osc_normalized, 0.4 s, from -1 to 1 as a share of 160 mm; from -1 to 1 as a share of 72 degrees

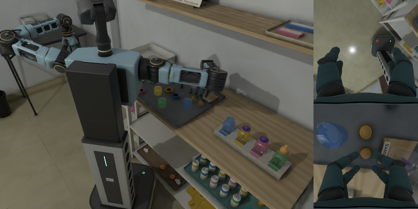R 341 -488 73, 0 0 -100, 84 -54 0, 29, tips 19 -23 131, 19 22 131, -19 22 131, -19 -23 131. L 329 341 289, 0 0 -100, 0 -100 0, 112, tips 19 66 131, 19 -66 131, -19 -66 131, -19 66 131. Base. Camera -808 -388 893, 77 13 -62, 17 -99 0

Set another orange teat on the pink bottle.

[-0.002, -0.004, -0.179, 0.000, 0.000, 0.000, 0.48, 0.000, 0.000, 0.000, 0.000, 0.000, 0.000, 0.000, 0.000, 0.000, 0.000, 0.000, 0.000, 0.000, 0.000, 0.000, 0.000, 0.000, 0.000, -1.00, 0.000, 0.000, 0.000, 0.000, 0.000, 0.000, 0.000, 0.000, 0.000, 0.000, 0.000, 0.000, 0.000, 0.000, 0.000]
